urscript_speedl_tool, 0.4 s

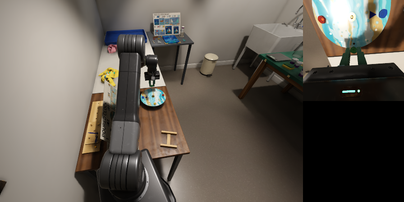R 3 667 801, -1 100 9, -99 0 -16, 18. Base. Camera 775, 0 73 68, 100 0 0

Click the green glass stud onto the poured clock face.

speedl(in_tool([0.000, 0.004, 0.008, 0.00, 0.00, 0.00]), a=5)
rq_move(255)
set_base([0.000, 0.000, 0.000])
